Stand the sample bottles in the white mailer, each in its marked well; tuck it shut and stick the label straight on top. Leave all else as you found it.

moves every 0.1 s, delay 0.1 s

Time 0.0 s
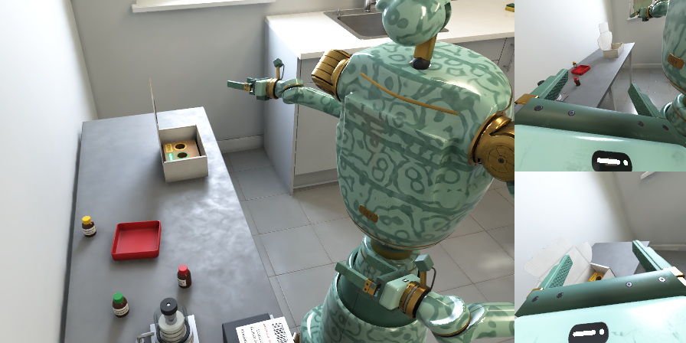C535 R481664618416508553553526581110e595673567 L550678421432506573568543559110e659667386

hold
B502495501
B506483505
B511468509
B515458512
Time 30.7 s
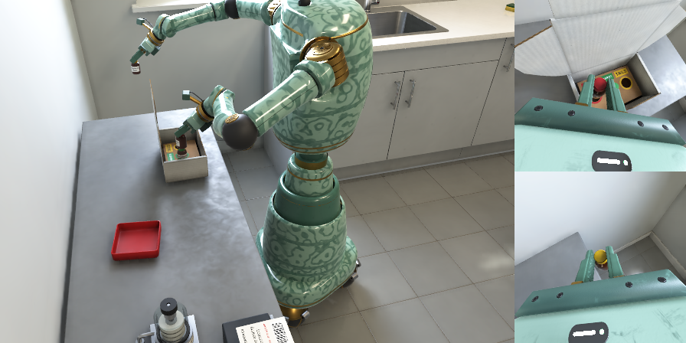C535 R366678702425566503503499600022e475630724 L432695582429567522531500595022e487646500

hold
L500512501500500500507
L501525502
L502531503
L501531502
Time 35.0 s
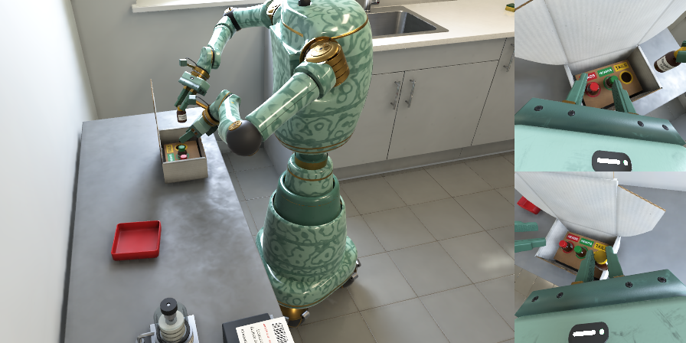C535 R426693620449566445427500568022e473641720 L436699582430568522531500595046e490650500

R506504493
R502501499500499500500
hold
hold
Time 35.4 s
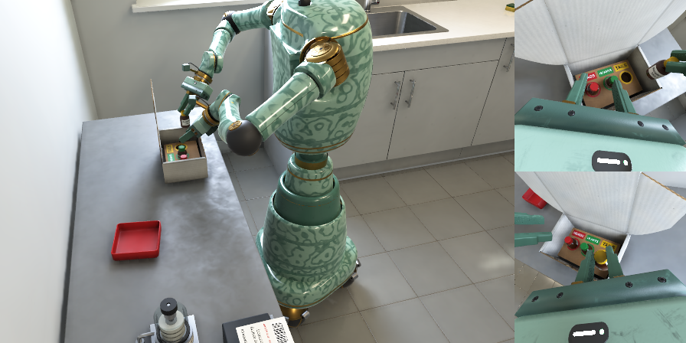C535 R429695617451566443424500565022e472644717 L436699582430568522531500595046e490650500

R495503491500500499507
R489507482
R489516482
R492524486
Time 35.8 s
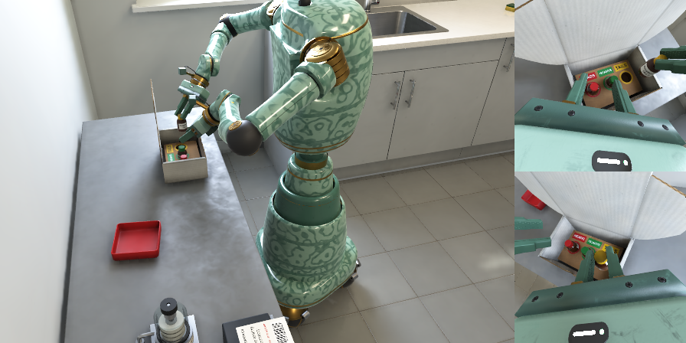C535 R426698612452567443424500565022e469646714 L436699582430568522531500595046e490650500

R496527492
R498527497
R500523499
R501518499
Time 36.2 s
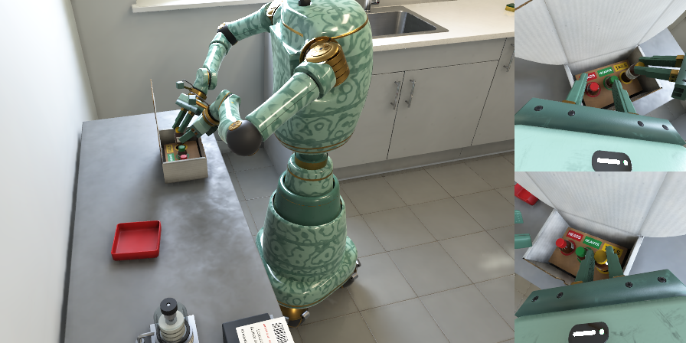C535 R424710609452567443424500565022e468653708 L436699582430568522531500595046e490650500

R500515500
R501514500
R501513501
R501511501
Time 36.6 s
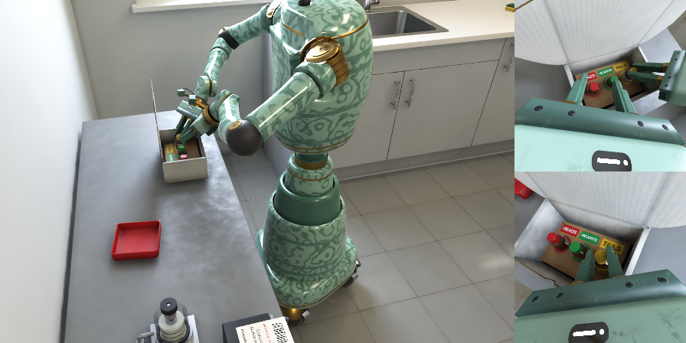C535 R424717609451567443424500565022e469657706 L436699582430568522531500595046e490650500

R500506500
hold
hold
R501500500500500500523 L500499500501500500525
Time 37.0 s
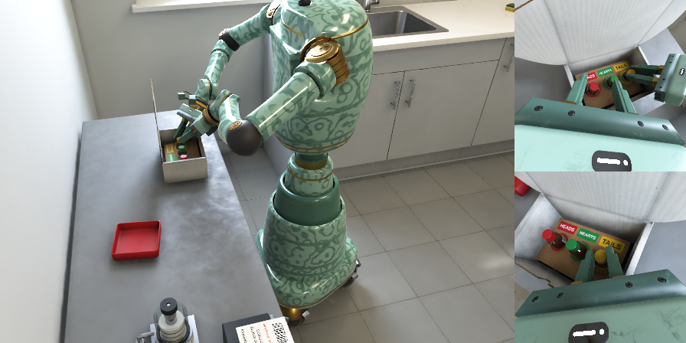C535 R424719609451567443424500565022e469658706 L436699582430568522531500595046e490650500

hold
hold
R500500501
hold
Re493491498 L501500500
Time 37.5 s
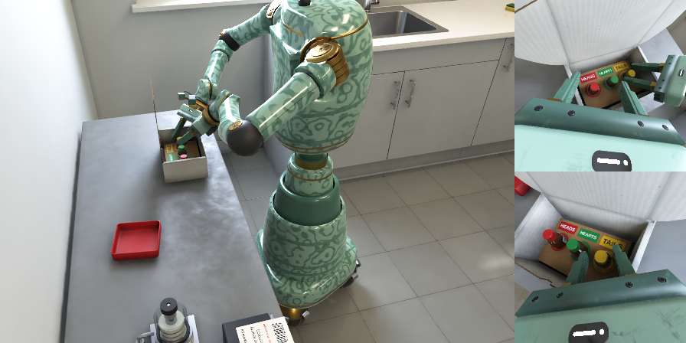C535 R424719609451567443424500565045e470658706 L436699582430567523531499595071e490650499

Re486483496
R499500500e484481495
Re484481494
R500499501500501500500e485481493
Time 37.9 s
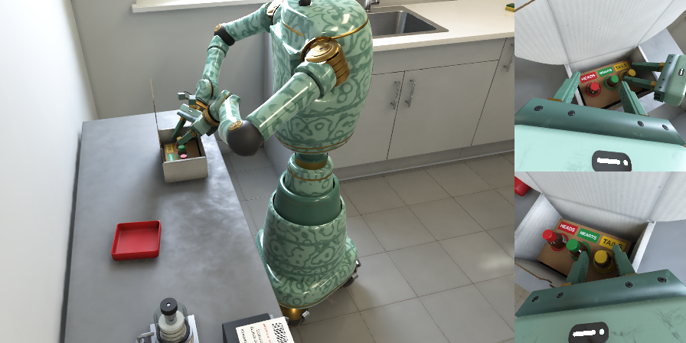C535 R424720609451567443424500565045e465653704 L436699582430567523531499595071e490650499

R500498501e486481493 L500499499
R501490501e491482498 L504496490500503501500
R502479502 L508492478501507502500
R505468505 L511489465503510504500
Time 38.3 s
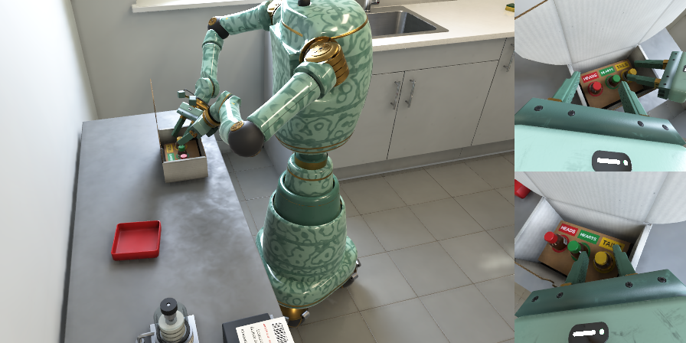C535 R424717609451567444425500566045e459645702 L437698579430567525534499594071e491649497

R507461508500499500500 L514487458504513505500
R505462518499496500500 L515485455503515505500
R501467529497493501500 L515485454503515505500
R497474538495489502500 L510485456504516505500
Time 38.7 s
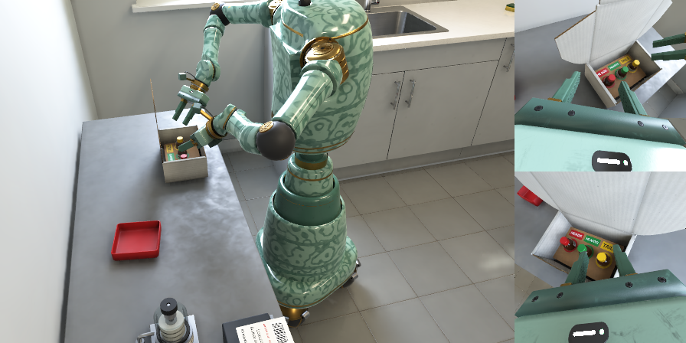C535 R426701616453566441422501563045e461633710 L443692561432560542552498586071e509638478

R495481543495487502500 L503485460504517506500
R492483543494487503500 L487487471504516506500
R490482542494487503500 L473489482505514505500
R489485533495488503500e511475507 L473492491503510504500
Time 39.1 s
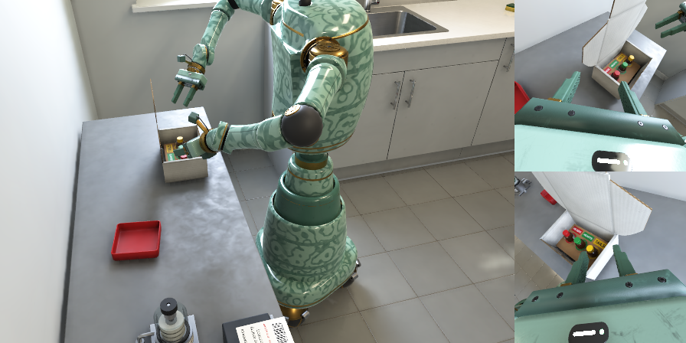C535 R424692634463559428412502547045e473620724 L441686545440551561571499571071e523624470

R490490522496491502500e507492505 L482495497501506502500
R493493517497492501500e506501504 L488497500501504501500
R491492515497492501500e504504503 L489497501501503501500
R482492508497491502500e493506495 L492497501500502501500
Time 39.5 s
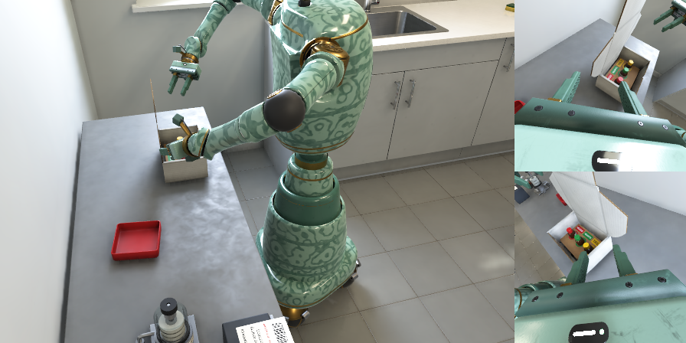C535 R419688644472554420406502534045e477614727 L433684544444548568577499564071e513616473

R472492498496488502500e481511486
R471492491496489502500e477513482
R476495489496492502500e479512482
R486497491e488508489
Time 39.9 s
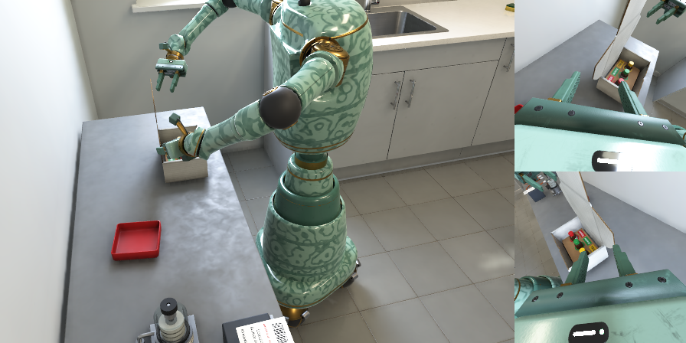C535 R408685643484549414402501519045e471618722 L432684544445547569578500563071e511615474

R495498496499499501500
hold
R501499500500500500500
R500500500 L500500500
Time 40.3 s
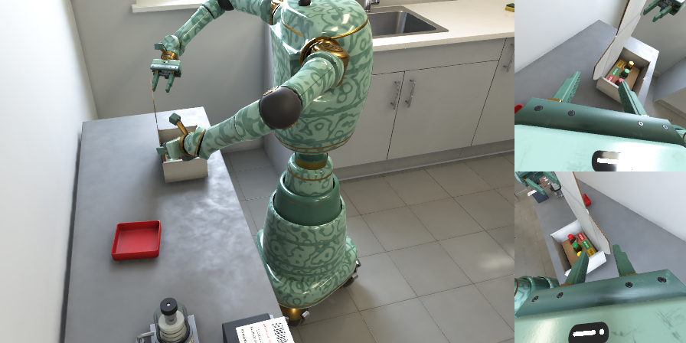C535 R406684641486547413401500516045e468620719 L432684544445547569578500563071e511615474

R500500500
L500500500
L500501500
hold
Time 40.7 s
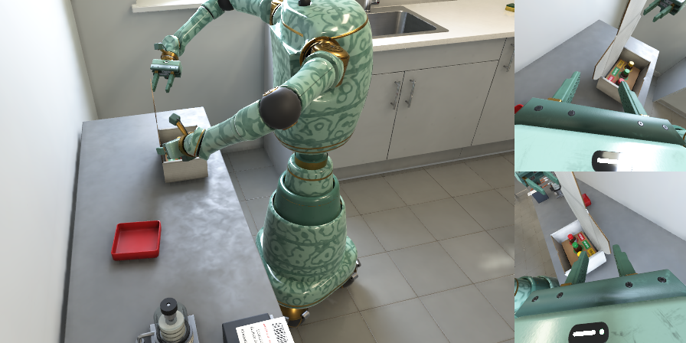C535 R406684641486547413401500516045e468620719 L431684544445547569578500563071e511615474

hold
R500505495500499501525 L497503508501501500500
R499510489 L493507516
R497511485 L491509518
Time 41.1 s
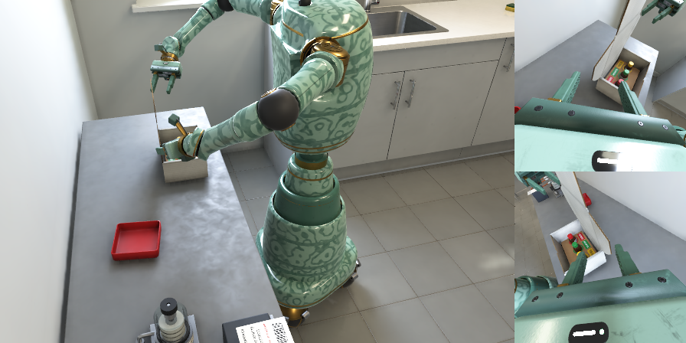C535 R406686639486547413401500516067e467621718 L430685546445547569578499562071e510616475

R497510484500499501500 L490509517
R499510483 L490509517
R498508484 L490509515
R498508486 L490509513
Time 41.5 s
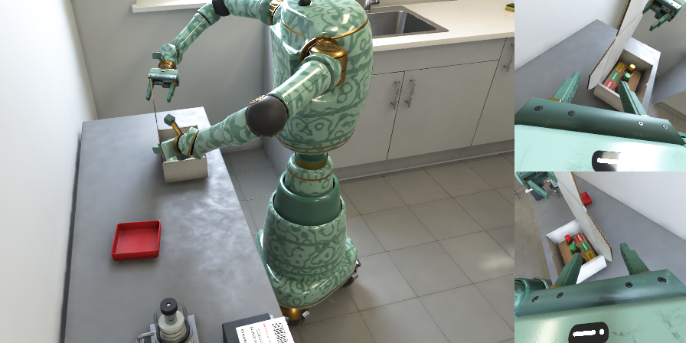C535 R404691632487547413401499514070e463625714 L426690554446547570579499562071e504622479

R499506488 L491508511
R499503493 L495504507
hold
hold
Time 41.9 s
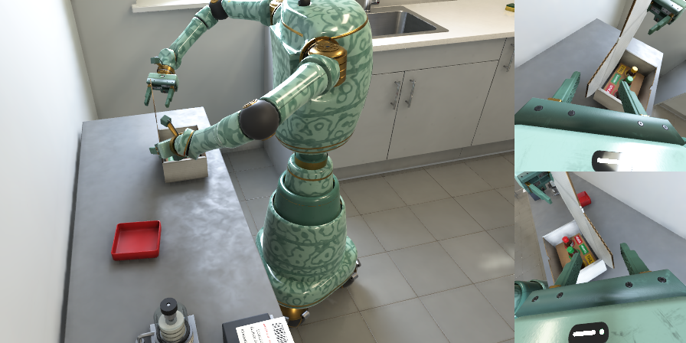C535 R404693628487547413401499515070e461627711 L422693558446547570578499562071e500627482

hold
hold
L501499500
hold
L501499500
L501499500
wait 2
R501499500500500500460 L500499500500500500460
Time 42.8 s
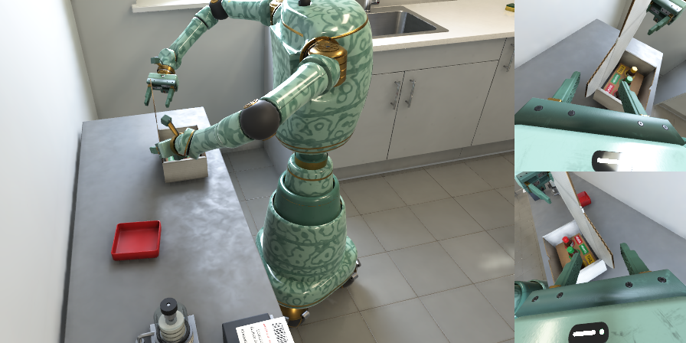C535 R404693628487547413401499515070e461627711 L423692558445547570578499562071e500627482

R501499500500500500460 L500499500500500500460
R500500500500500500460 L501500500500500500460
R500500500500500500462 L501500500500500500470
hold
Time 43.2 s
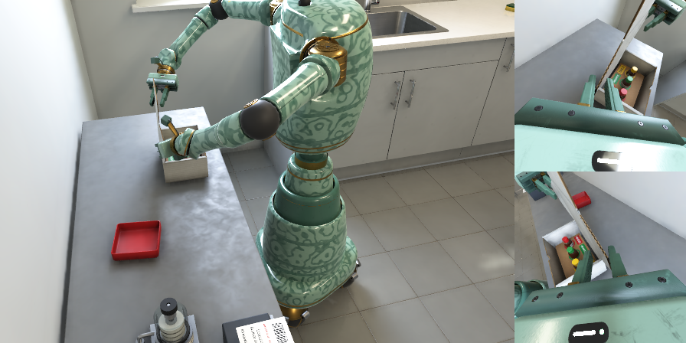C535 R404693628486547413401499515016e461627711 L423692558446547570578499562008e500627482

hold
R500499502500502500500 L501500500500499500500
R506499503500506500500 L506500502500495500500
R511500503500511501500 L511500505500490499500
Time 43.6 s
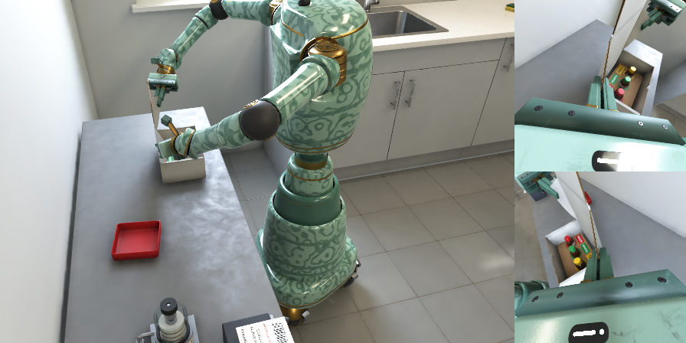C535 R404693628486547413401500516002e461627711 L423692558445546569578499563003e500627482

R512500501500514501500 L512500505500487499500
R511500500500514500500 L510500505500485499500
R509500499500515500500 L507500504500484499500
R507500498500515500500 L505501504500485500500
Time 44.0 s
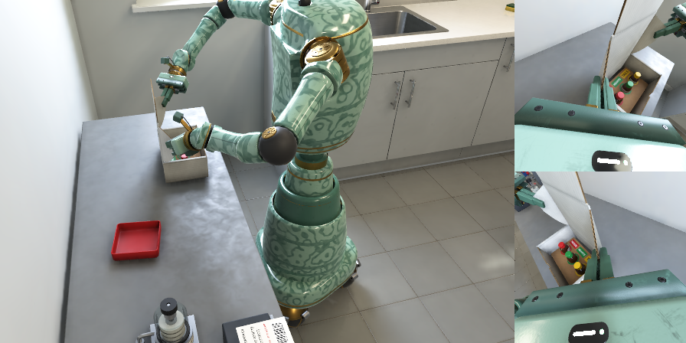C535 R409693628467546418407499536002e467628718 L427692561432547556563499578003e511643479

R506501498500515500500 L504501505500485500500
R506501498500515499500 L503501505500484499500
R506501498500515499500 L503501506500484499500
R505501497500515500500e510522501 L502501506500485500500
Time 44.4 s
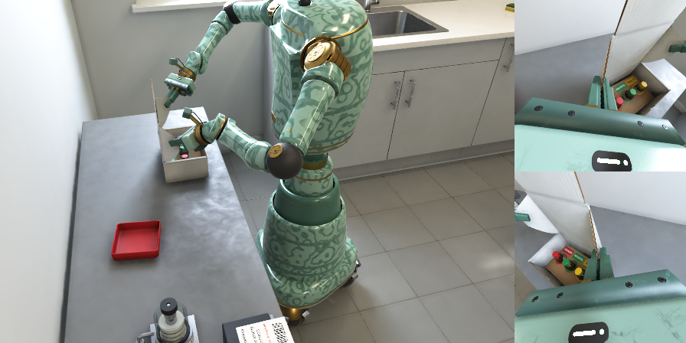C535 R412693626449546427418499557002e473635722 L429692563420547538543499590003e515656483

R505501497500515500500e507522498 L502501506500485500500
R505501496500515500500e503519495 L502501506500485500500
R504501496500515500500e500518492 L502501507500485500500
R504501495500515500500 L502501507500485500500
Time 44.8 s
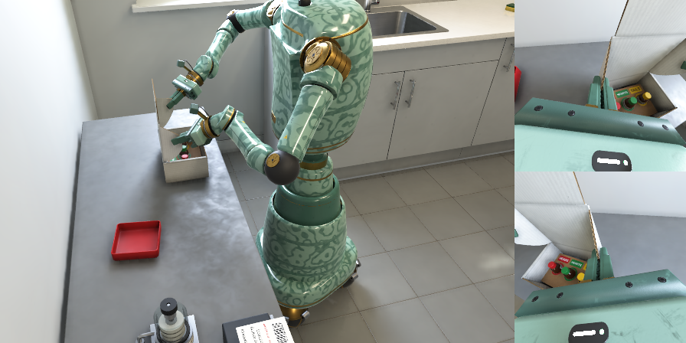C535 R414693625433545441434499575003e477644721 L430692565413546518520500598003e515667491

R504502495500515500500 L502501507500485501500
R504502495500515501500 L502502508499485501500
R504502495500515501500 L502502508499486501500
R504502494499516501500 L502503508500486502500
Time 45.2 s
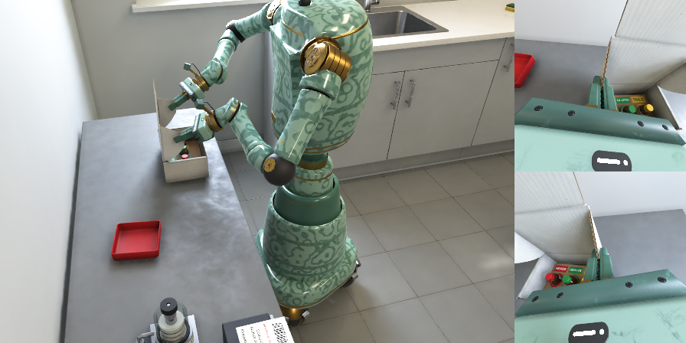C535 R416693623422544455450499587003e476653716 L431692568411545499499500600003e513678505

R503503494499515501500 L502503508500485502500
R503503494499515501500 L502504508500485502500
R504504494499514503500 L503505507499487503500
R506506496498512505500 L506507507499489505500
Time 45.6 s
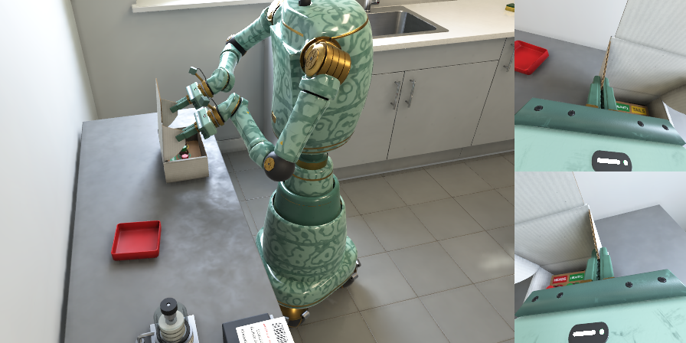C535 R418694621412540477475500597002e476665707 L431693571412540476473499596003e514687521

R509509499497508508500 L510511506498493509500
R511513502497503512500 L513514505497498511500
R512515503497501513500 L513517504496500512500
R511517503497501513500 L512519504496500513500
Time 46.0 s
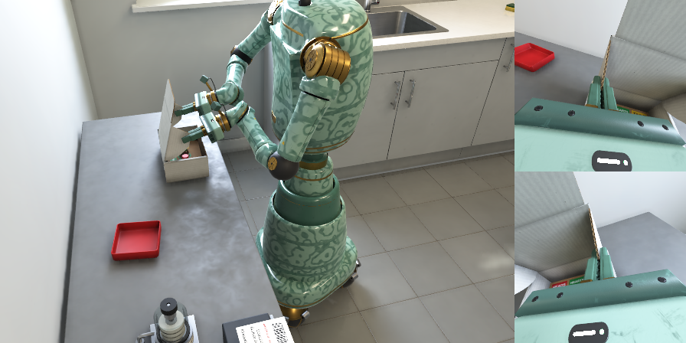C535 R422698621404523483483503598003e481673702 L436697573408523467466497594003e518690527

R510518503497501513500 L511520503496500513500
R509519502498501513500 L509521503496500512500
R507517502498501511500 L507519502496500510500
R505514501499501508500 L505516502497500507500
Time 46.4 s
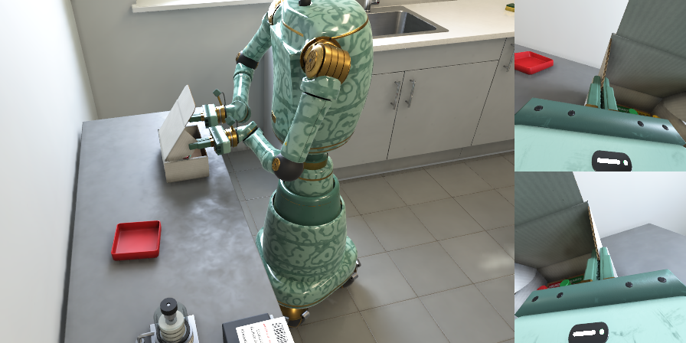C535 R427705622402501482482505598003e487678700 L440704575406500467467494594003e521691527

R503509500500501504500 L503511501499500503500
hold
R500502500
hold
R500502500501501498540
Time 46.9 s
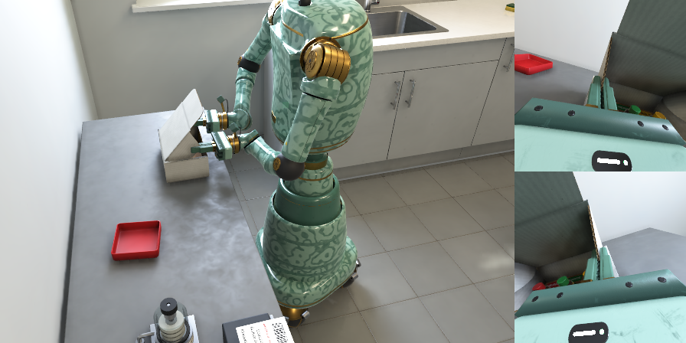C535 R428707622402493482481506598002e489681698 L441706575406493467467494594003e522692529

R500502500501501498540
R500500499501501499537
R500499499
hold
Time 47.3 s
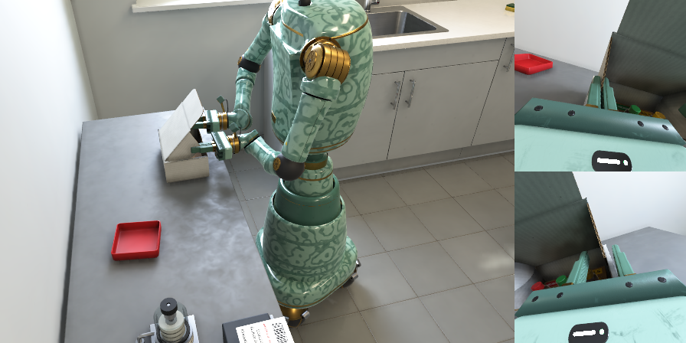C535 R428708622402495483482505598050e489681698 L441706575406493467467494594003e522692529

hold
R502500500
R512500503
R522499507
R527499511e511498512
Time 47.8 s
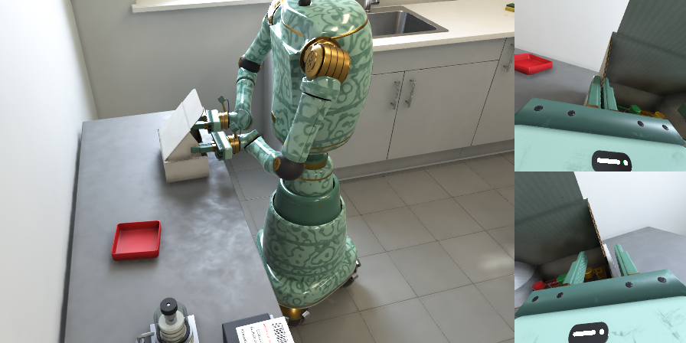C535 R430708623402495483483505598050e490681698 L441706575406493467467494594003e522692529

R526499514
R517498520
R505497525499500499500
R496498529496502494500
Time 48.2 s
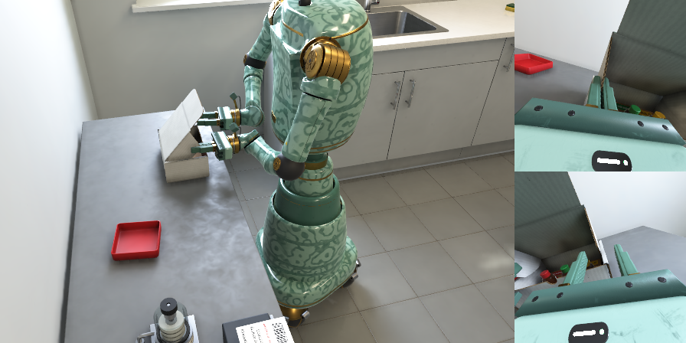C535 R440707629402495483482505598050e495680705 L441706575406493467467494594003e522692529

R491498529492504489500
R488498529490504487500
R485497528490504486500
R483496526490505485500
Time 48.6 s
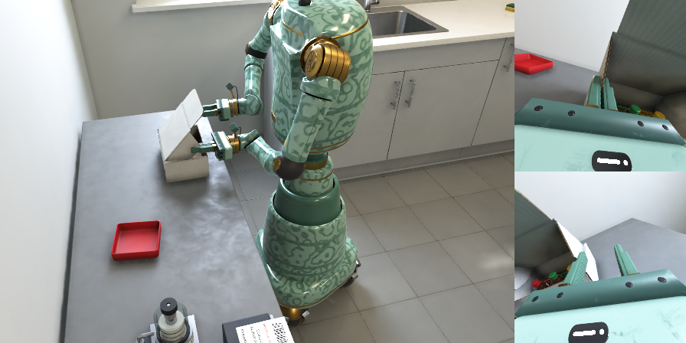C535 R437706642401508486488518598050e496671715 L441706575406493467467494594003e522692529

R481495524490505485500e493474518
R482493517490505486500e491476514
R483490510490505486500
R484487503490504486500
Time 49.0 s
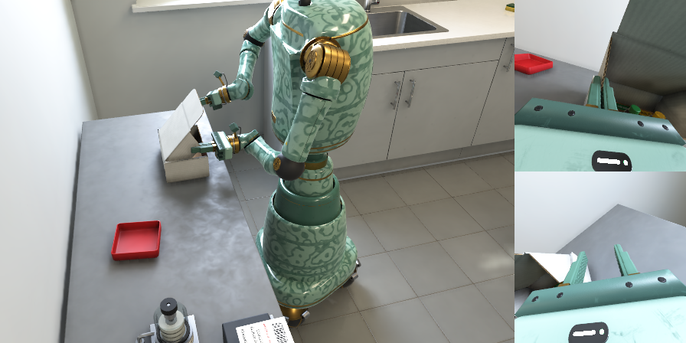C535 R429704652404528490500534594050e494661723 L441706575406493467467494594003e522692529

R485486497490504485500
R487484491490505485500
R488483486490505486500
R488483484490504486500
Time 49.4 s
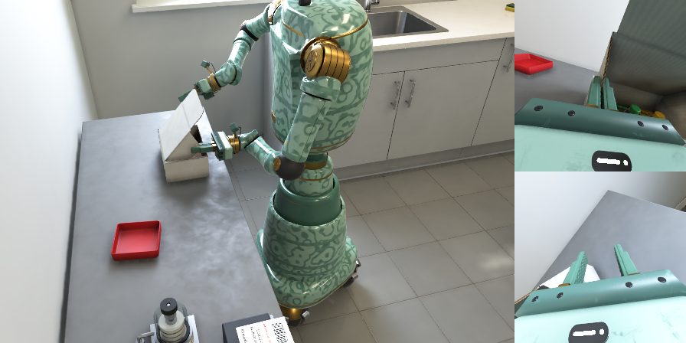C535 R422698651412547491516546587050e489655724 L441706575406493467467494594003e522692529

R488483484490504485500
R488482483490504485500
R489483483490504485500
R490482483490505485500
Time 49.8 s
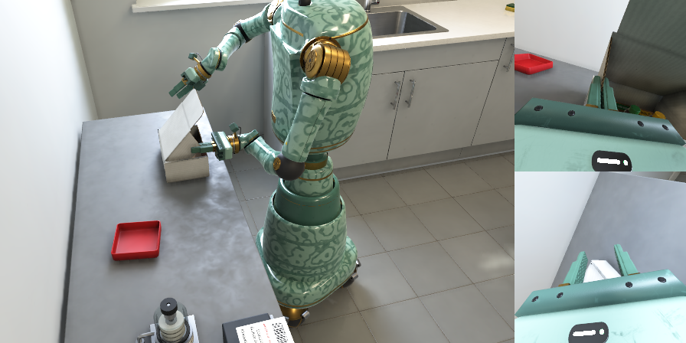C535 R417690644424563487532554578050e481654720 L441706575406493467467494594003e522692529

R490482483490505485500
R491483482490504486500
R492483481489504486500
R495483479489504485500
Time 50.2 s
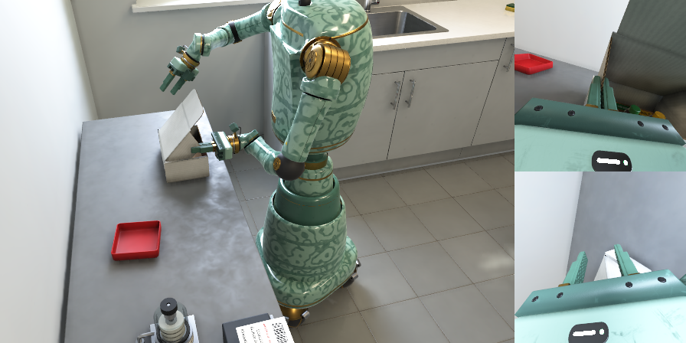C535 R412682637438576481549556566050e472652713 L441706575406493467467494594003e522692529

R500484477490504485500
R505487475490504486500
R509490473490504486500
R515492471490504486500
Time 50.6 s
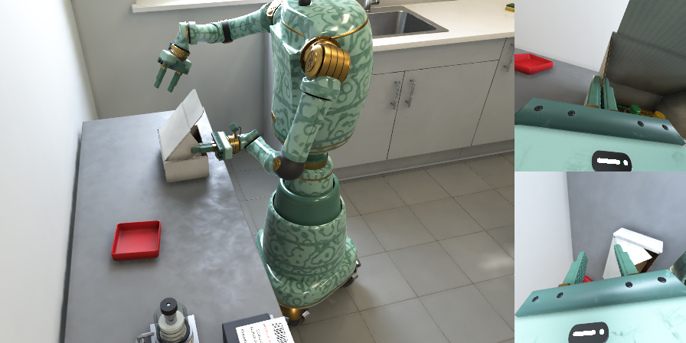C535 R412676627455585472566553554050e464650706 L441706575406493467467494594003e522692529

R520494469490505486500
R525497467490505486500
R528498465489504485500
R528498465489504485500
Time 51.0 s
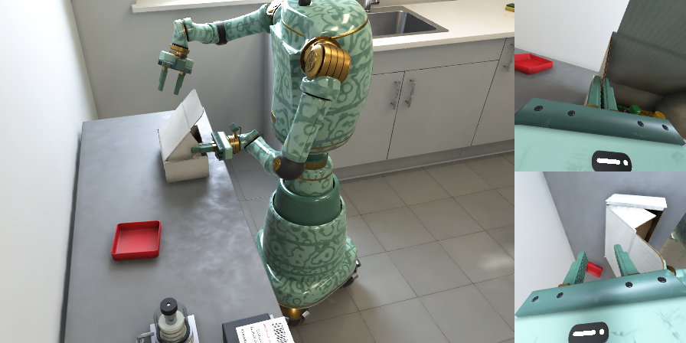C535 R420673613471588461580544541050e459649699 L441706575406493467467494594003e522692529

R528498466490504486500
R529499466490504486500
R529503468490504487500
R523514479493502494500
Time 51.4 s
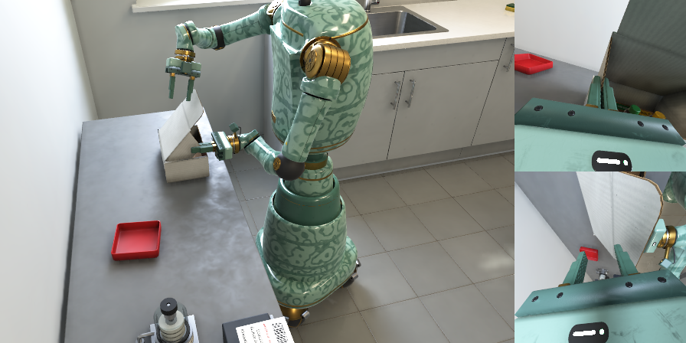C535 R433673598488585449590531529050e457652691 L441706575406493467467494594003e522692529

R516525492496501500500
R511528499497500504500
R505529501498499505500
R500528500499500506500
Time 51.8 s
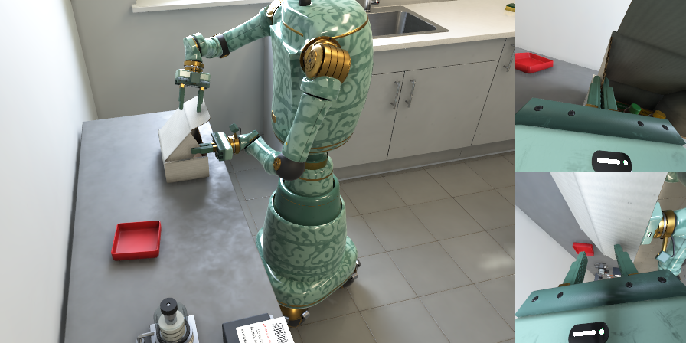C535 R441681592490581442592530525050e462660691 L441707575406494467467494594003e522692529

R497523499499500505500
R498514500499500503500
R499507501500500502500
hold
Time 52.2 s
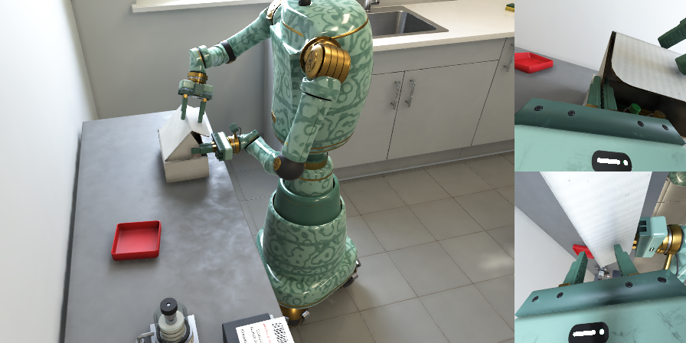C535 R441690592485579440590535525050e467666692 L441707575406494467467494594003e522692529

hold
L499500501499500499540
L499500501499500499540
L500500500500500499540
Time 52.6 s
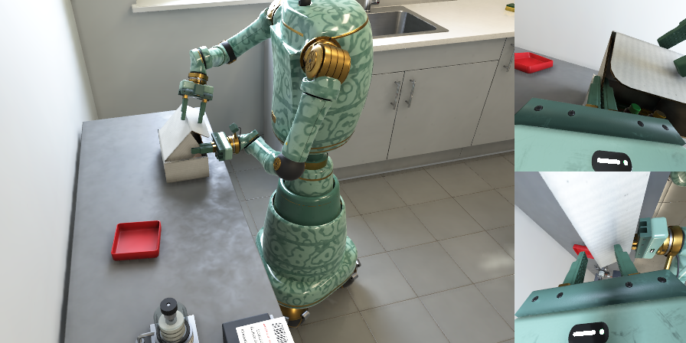C535 R440690592485579440590536525050e467666692 L441707575406494467467494594004e522692529

L500500499500500499526
hold
L500500500
L501500501
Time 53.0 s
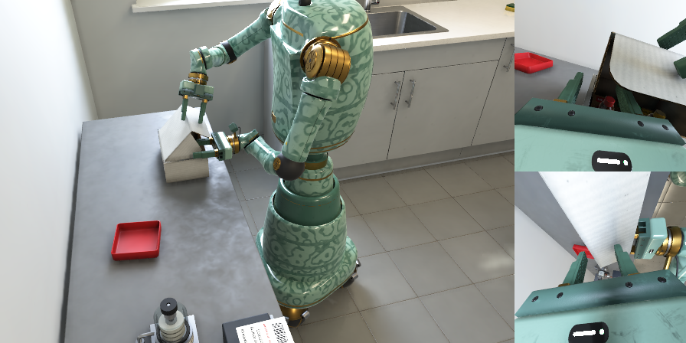C535 R441690592485579440590536525050e467666692 L441707575406495467467495594060e522692529

L510500502
L521500504
L528499504
L530499502
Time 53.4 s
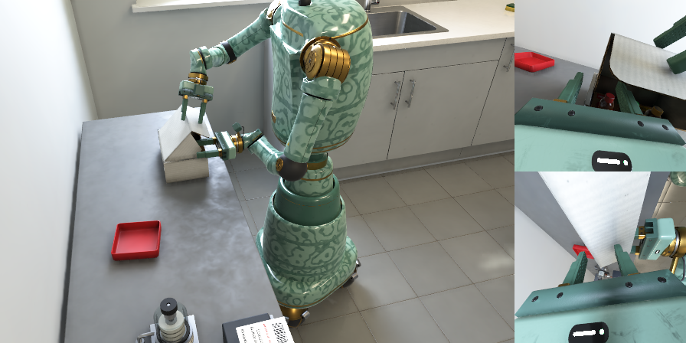C535 R441690592485579440590536525050e467666692 L446707576406495467467495594060e525693529

L525499493
L518497482
L511497470502501495500e509492467
L505498462505502488500e507486455
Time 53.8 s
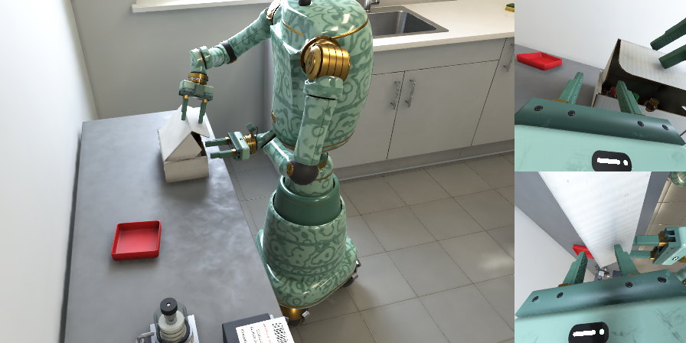C535 R441690592485579440590536525050e467666692 L457706573406495467467495594060e533694524

L495497461507503485500
L484495464508503484500
R499504501500500503500 L475496471508504484500
R501506501499500505500 L470498477507504484500
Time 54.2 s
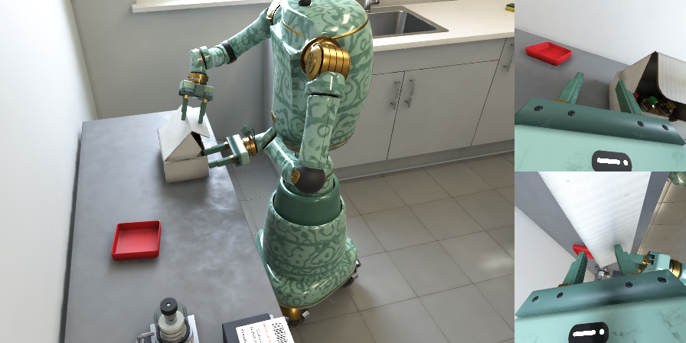C535 R441690592485579440590536525050e467666692 L455705557406518472470492595060e534686505

R502507502499500506500 L466499485507504484500
R502506503499500506500 L464501491508504484500e473483489
R501504502499500505500 L463502494508503483500e469482493
R499502501e505505500 L462502496507503483500
